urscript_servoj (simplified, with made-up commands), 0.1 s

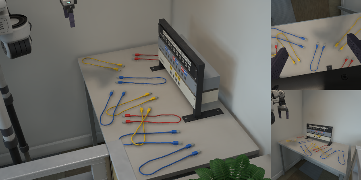R joints -103 110 59 129 55 99 146, 502 159 402, 0 0 -100, 0 100 0, 110. Torso joints 680. Base. Camera 242 -1437 1111, 28 76 -58, 93 -37 -4
servoj([-1.7993, 1.9138, 1.0377, 2.2497, 0.9648, 1.7336, 2.5458])
rq_move(0)
set_torso([0.680])
set_base([0.000, 0.000, 0.0000])

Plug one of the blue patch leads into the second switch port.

servoj([-1.8023, 1.9141, 1.0322, 2.2532, 0.9617, 1.7336, 2.5436])
set_base([0.016, 0.020, -0.0412])
